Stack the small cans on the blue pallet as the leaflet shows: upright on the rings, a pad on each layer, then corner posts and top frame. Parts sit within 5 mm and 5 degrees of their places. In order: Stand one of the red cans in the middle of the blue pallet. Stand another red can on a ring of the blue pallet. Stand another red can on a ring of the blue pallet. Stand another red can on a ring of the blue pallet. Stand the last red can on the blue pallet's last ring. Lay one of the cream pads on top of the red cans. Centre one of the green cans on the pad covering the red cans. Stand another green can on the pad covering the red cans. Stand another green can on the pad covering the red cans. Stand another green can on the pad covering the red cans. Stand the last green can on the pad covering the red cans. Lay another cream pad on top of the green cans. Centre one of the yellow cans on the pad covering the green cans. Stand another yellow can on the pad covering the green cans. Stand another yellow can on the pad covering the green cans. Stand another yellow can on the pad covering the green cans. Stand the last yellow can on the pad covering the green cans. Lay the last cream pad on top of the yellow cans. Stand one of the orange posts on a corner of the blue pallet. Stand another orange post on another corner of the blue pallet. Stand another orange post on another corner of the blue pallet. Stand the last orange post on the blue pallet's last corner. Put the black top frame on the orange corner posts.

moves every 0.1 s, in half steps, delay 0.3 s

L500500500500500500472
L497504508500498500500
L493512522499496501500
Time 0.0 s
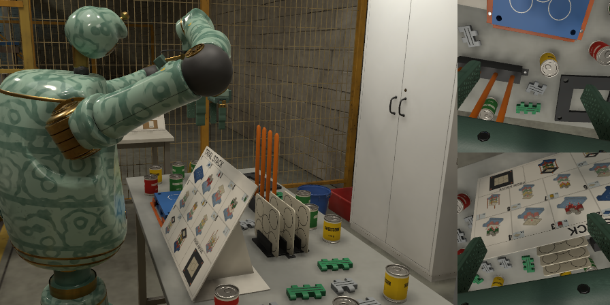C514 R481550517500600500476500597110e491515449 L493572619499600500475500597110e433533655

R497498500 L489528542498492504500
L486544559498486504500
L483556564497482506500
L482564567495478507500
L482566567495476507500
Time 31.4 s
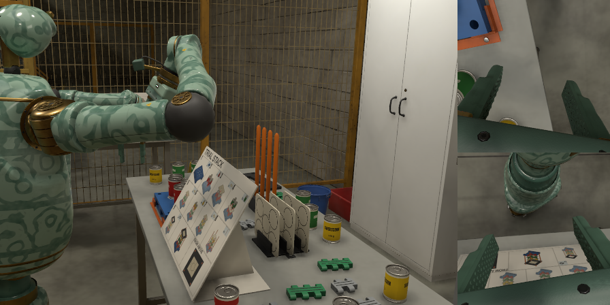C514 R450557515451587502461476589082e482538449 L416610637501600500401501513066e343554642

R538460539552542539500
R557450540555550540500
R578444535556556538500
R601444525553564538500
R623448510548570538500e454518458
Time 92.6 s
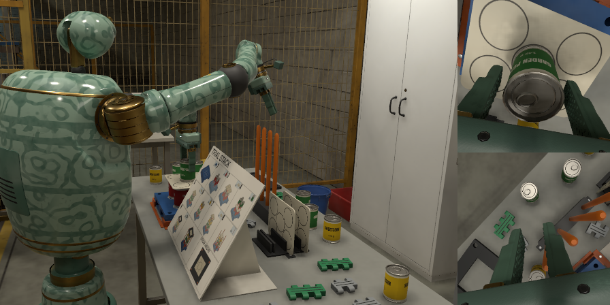C514 R541559618541591491473502404022e504527555 L468607612501600500458500591066e408558654

L522462534506520503500e510478491
L531486553508530506500e515498487
L535498565511540509500e514510485
L533504570512546508500
L526508568514546506500
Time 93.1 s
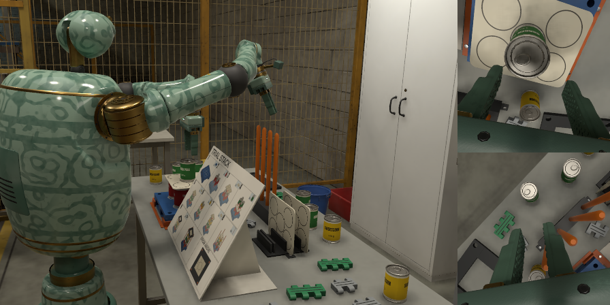C514 R541559618541591491473502404022e504527555 L472594617499600503468497595066e410548653

L522510566515548508516
L519510566515548508500
L518512565512548508500
L515512564512546508500
L511512563515546508500e500532494
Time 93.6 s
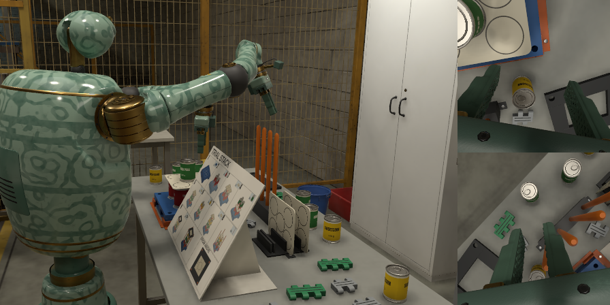C514 R541559618541591491473502404022e504527555 L480596636495599515512486598082e414552649

L510512561515546508500
L507514561515548508500
L504514561514548506500
L503512560514546506500
L500514559514546506500
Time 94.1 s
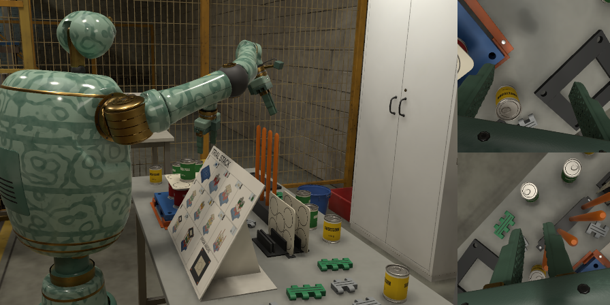C514 R541559618541591491473502404022e504527555 L484599654497596528554478581082e415559647

L497514559514548506500
L496514558514548509500
L494514556514546509500
L491516556514546506500
L490516558514548506500
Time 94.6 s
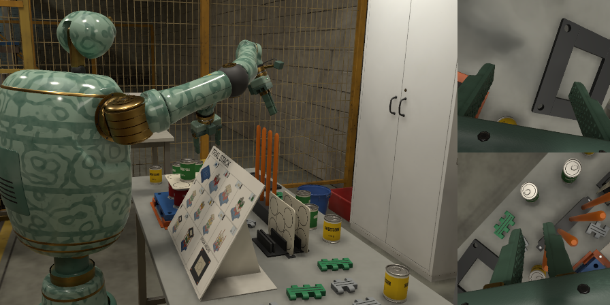C514 R541559618541591491473502404022e504527555 L484603671506592539586476545082e410565651

L487514557512548508500
L483516556512546508500
L480516556512548508500
L479516557512548508500
L476518554512546508500
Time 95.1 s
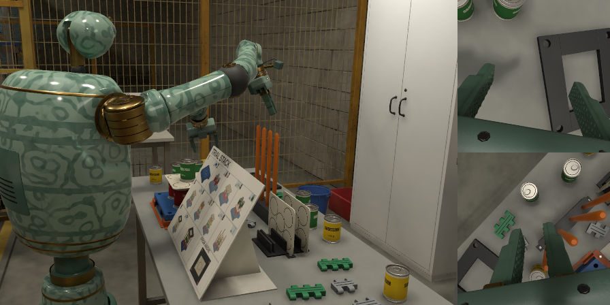C514 R541559618541591491473502404022e504527555 L481608687518588544598480500082e401568657

L472520555512546508500
L467520556512546508500
L463522555512546508500
L461526552512544508500
L467526541508536506500
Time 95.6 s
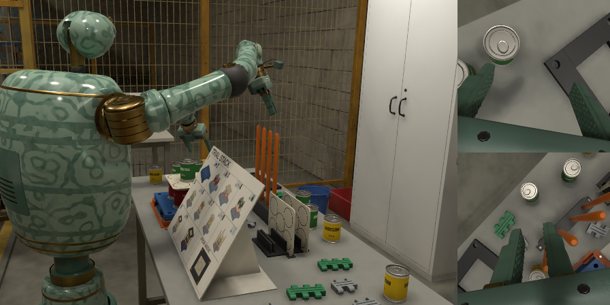C514 R541559618541591491473502404022e504527555 L475613702531585543589490455082e388571664

L479524524506522503500
L488516511504510502500
hold
hold
L500500500500500500500
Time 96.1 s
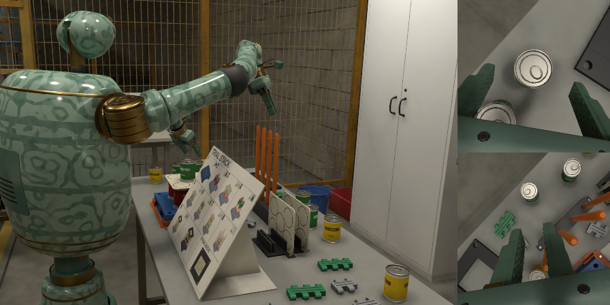C514 R541559618541591491473502404022e504527555 L467621713540583539571499429082e377573668

L500500500
hold
L506502503
L515510511
L523522517
L529534520500500500500
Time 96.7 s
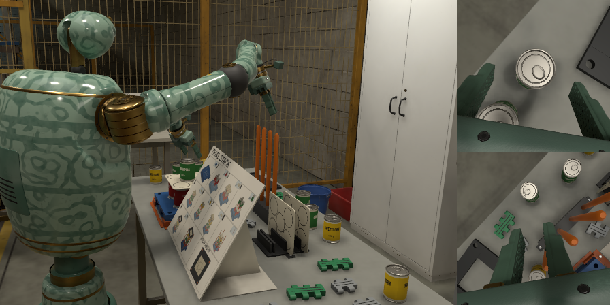C514 R541559618541591491473502404022e504527555 L467621713540583539570500429082e376574668

L523540514
L510538505
L500534500
L497532500
L499528499
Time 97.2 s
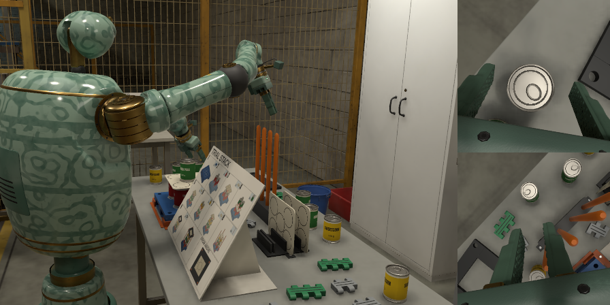C514 R541559618541591491473502404022e504527555 L473629718540583538570500429082e387575664

L501520499
L500510500
L497504500500500500500
L499500499
hold
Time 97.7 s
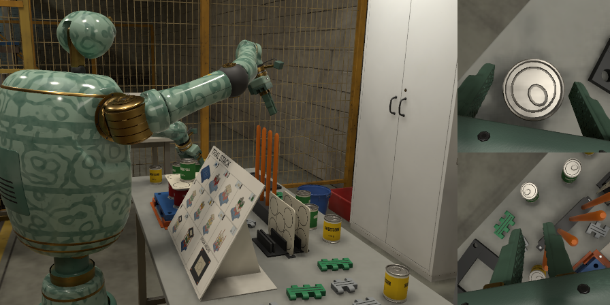C514 R541559618541591491473502404022e504527555 L473637718540583539570500429082e389578661

hold
L500498500500500500460
L499498499500500500460
L499498499500500500476
hold
L500488500
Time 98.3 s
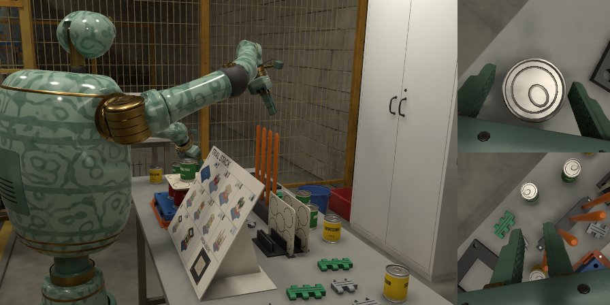C514 R541559618541591491473502404022e504527555 L473638718540583539570500429065e390578661

L500470500
L500444500
L499418499
L500404494
L500400492
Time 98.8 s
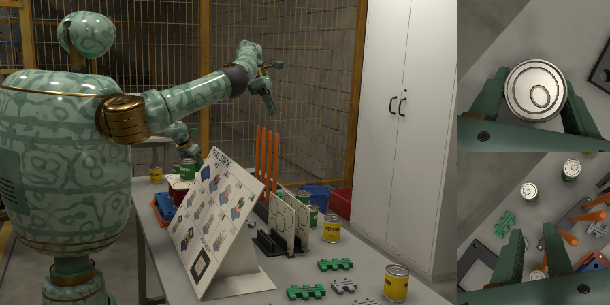C514 R541559618541591491473502404022e504527555 L473635718540583539570500429052e389577662

L504406475500504500500e486460518
L511416447500512500500
L515432424500520500500
L516446410500528500500
L516456402499534501500
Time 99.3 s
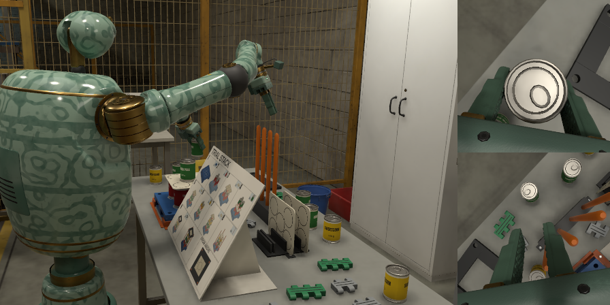C514 R541559618541591490473502404022e504527555 L473611715540583538569500428052e384568667

L516462399497538500500
L515466395497540500500
L514472393500542500500
L513474392500544500500
L511476390499544501500
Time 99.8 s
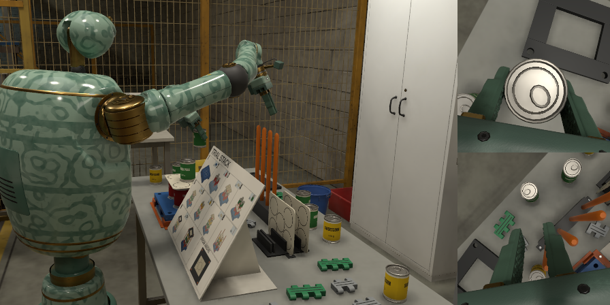C514 R541559618541591490473502404022e504527555 L478596691549583526547500412052e380565669

L508476390499544501500
L508478390499544499500
L507478388499542499500
L504480388500542500500
L504482388500542500500
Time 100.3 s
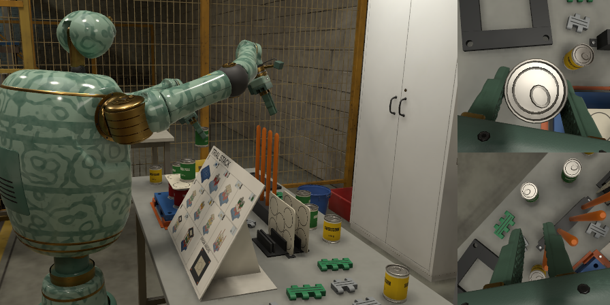C514 R541559618541591490473502404022e504527555 L481590662555583505508500400052e381564669

L503482390499538501500
L500482390499536501500
L498484391500532500500
L498488397499524499500
L496492404499512499500
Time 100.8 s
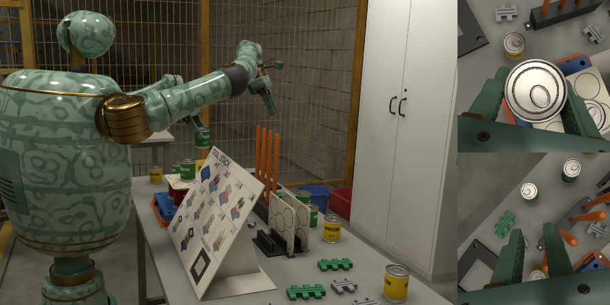C514 R541559618541591490473502404022e504527555 L482585631553583483470499405052e389563666

L495498423
L498506453
L498508477
L499504493
L499500499
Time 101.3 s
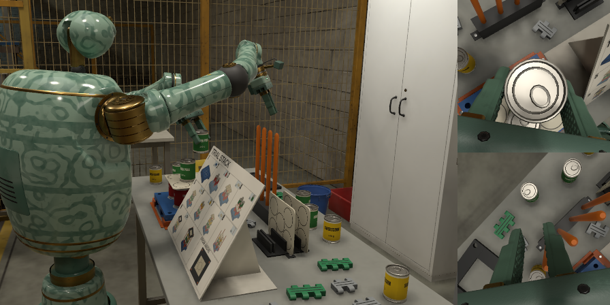C514 R541559618541591491473502404022e504527555 L482583605549583474454500411052e400561660

hold
L497498500
L497506500
L499520499
L497538497
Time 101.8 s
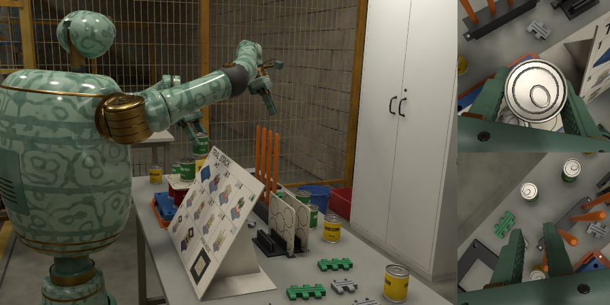C514 R541559618541591491473502404022e504527555 L482584602549583474454499411052e401562659

L497554497
L497560500
L499552501
L499540499
L499534499
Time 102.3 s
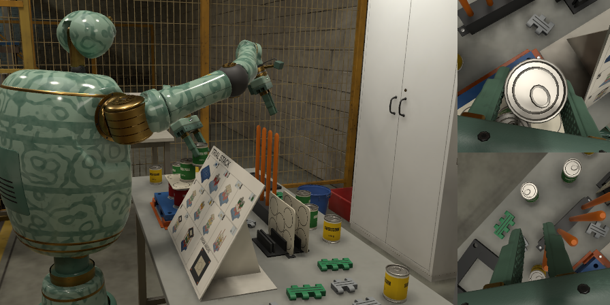C514 R541559618541591491473502404022e504527555 L481594602549583474454499411052e399568658

L499532499
L497530500
L497524500
L499518499
L499510499
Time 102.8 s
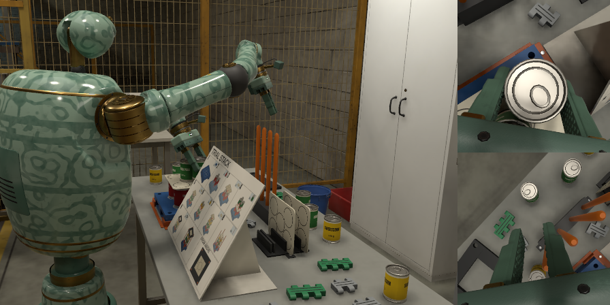C514 R541559618541591491473502404022e504527555 L481606602549583474454499411052e397576657

L499504499
hold
hold
L500498500
hold
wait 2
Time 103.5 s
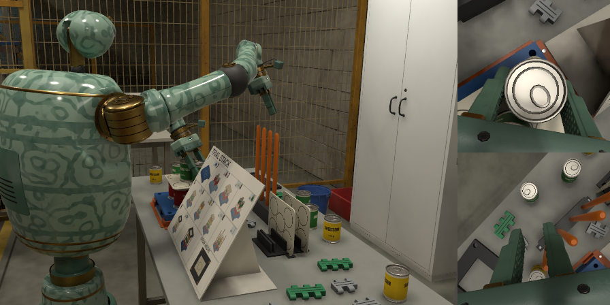C514 R541559618541591491473502404022e504527555 L481608602550583473454499411052e396579656

L499500499500500500514
hold
hold
hold
L499498499
L499486499
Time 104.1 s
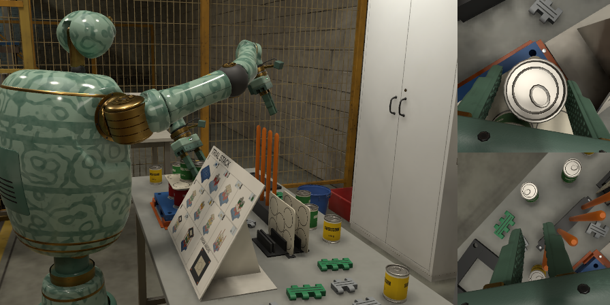C514 R541559618541591491473502404022e504527555 L481609602549583473454499411066e396579656

L499470499
L500448500
L499430501
L493432522
L486452553
L480470580500494503500
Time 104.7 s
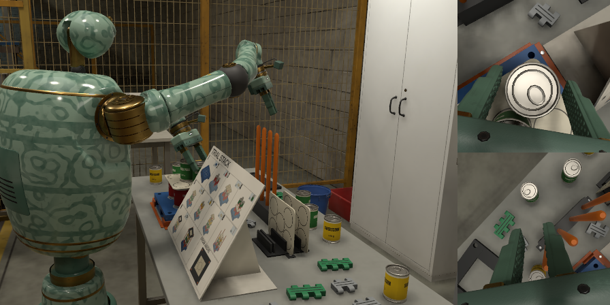C514 R541559618541591491473502404022e504527555 L481602602549583473454499411066e397575658

L475484595500486506500
L474492602498478507500
L474500602498470510516
L474506602499466511500
L473512605501464513500
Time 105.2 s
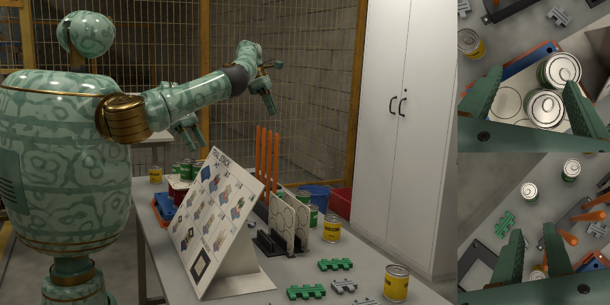C514 R541559618541591491473502404022e504527555 L477591618549584476458498409066e390566665

L472516603499462514500
L471518602499460514500
L472522601498458513500
L472526601498458513500
L471528602499460514500
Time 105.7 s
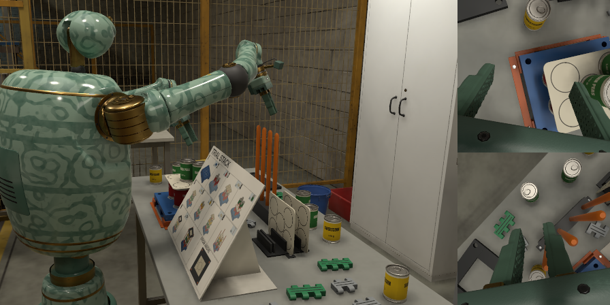C514 R541559618541591491473502404022e504527555 L470593647545589490490494401082e377562671

L472530598499460514500
L471534596499460514500
L471538596501460513500
L473542592501462513500
L473546589501464513500
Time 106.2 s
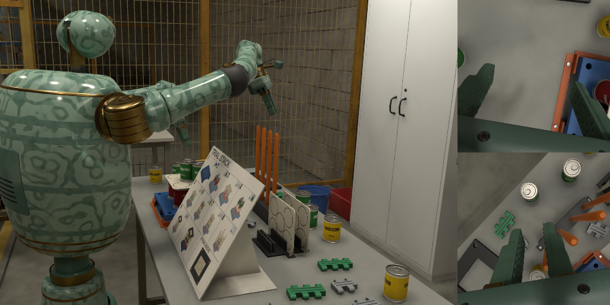C514 R541559618541591491473502404022e504527555 L462601675534594504530493405082e372560672

L476548584501468510500
L478550577500472508500
L483542553501480507500
L491532529501488504500
L497520511
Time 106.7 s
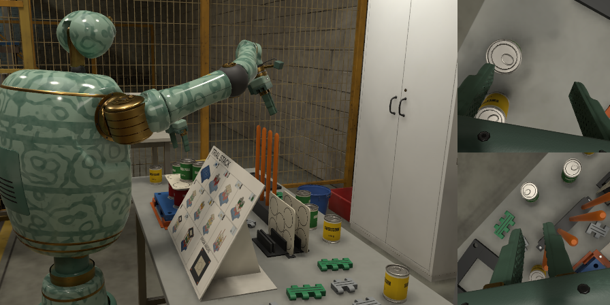C514 R541559618541591491473502404022e504527555 L455613701519597512562497422082e376562671

hold
hold
hold
hold
hold
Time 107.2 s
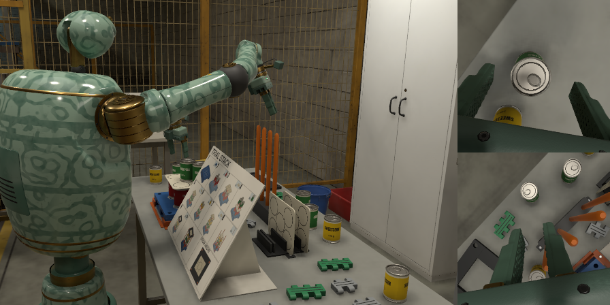C514 R541559618541591491473502404022e504527555 L452621710514598514570500429082e380564669

L501498499
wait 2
L497514497
L496528496500498500500
L494538497
L496542498
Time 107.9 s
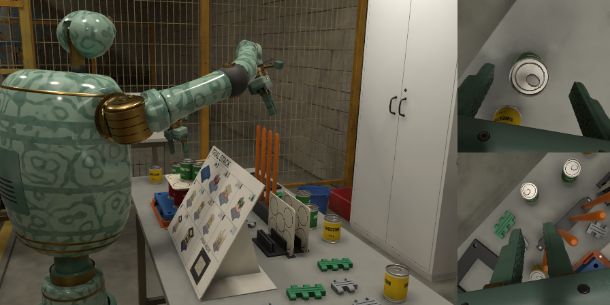C514 R541559618541591491473502404022e504527555 L453621709514598514570500428082e380564669

L497540500501500499500
L499534499
L499530499
L499526499
L499522499
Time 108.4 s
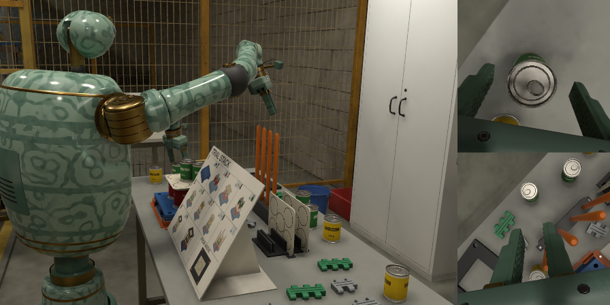C514 R541559618541591491473502404022e504527555 L452631709514598514570500429082e380569668

L500514500
hold
hold
hold
L499500499
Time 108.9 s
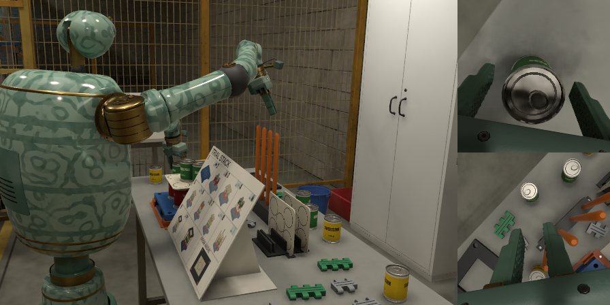C514 R541559618541591491473502404022e504527555 L452638709515598514571500429082e381573667

hold
L497500500
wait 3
L501498499500500500460
L500498500500500500460
L499498499500500500472
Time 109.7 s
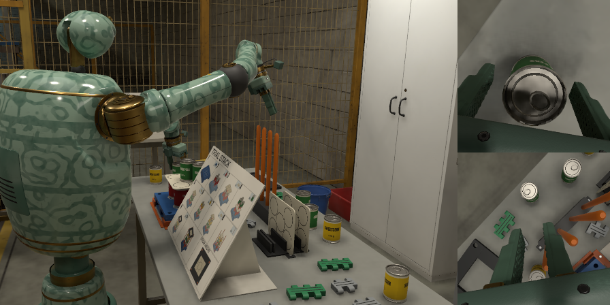C514 R541559618541591491473502404022e504527555 L451638709515598514571500429082e380573667

hold
L499488499
L499470499
L500444500
L500418500
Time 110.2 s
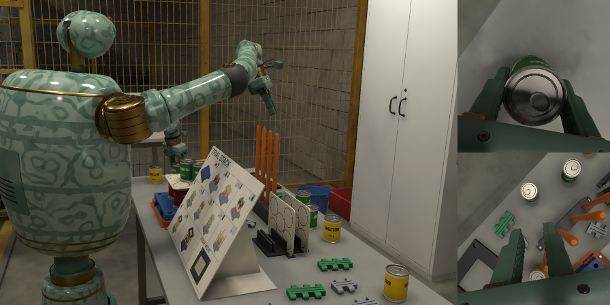C514 R541559618541591491473502404022e504527555 L452638709515598514571500429052e380573667

L499402496e489452515
L500398492e491448514
L501402475e489454512
L504414448e488462511
L506424430e485464508
